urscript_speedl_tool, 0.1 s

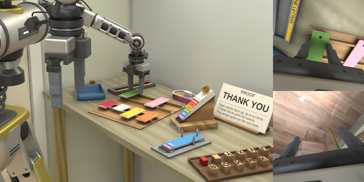R -134 279 820, 0 100 0, 23 0 97, 110. L 5 568 1721, 0 100 0, 77 1 -64, 45. Base. Camera 608, 0 32 95, 100 -1 0

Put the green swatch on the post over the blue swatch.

speedl(in_tool([0.000, 0.000, 0.000, 0.00, 0.00, 0.00]), a=5) # right
rq_move(0) # right
speedl(in_tool([0.001, -0.001, -0.041, 0.00, 0.00, 0.00]), a=5) # left
rq_move(153) # left
set_base([0.000, 0.000, 0.00])
